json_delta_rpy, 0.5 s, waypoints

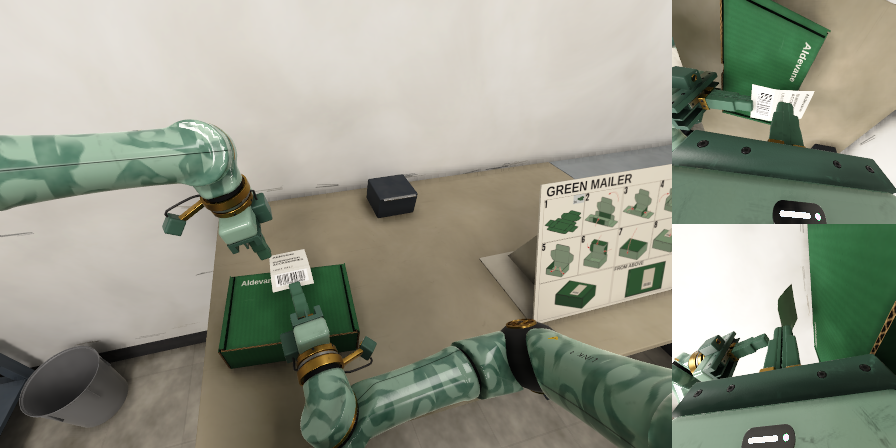R 439 -18 136, 99 12 0, 1 0 -100, 0. L 499 27 189, 2 -21 -98, 100 3 1, 0. Base. Camera 143 -19 570, 71 -17 -68, -24 -97 0

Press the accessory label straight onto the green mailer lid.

{"right": {"position": {"x": -43.8, "y": -2.0, "z": -27.0}, "rotation": {"roll": 0.0, "pitch": 0.4, "yaw": -7.0}}, "left": {"position": {"x": -9.7, "y": -57.9, "z": -76.3}, "rotation": {"roll": 0.1, "pitch": 0.3, "yaw": -7.1}}}
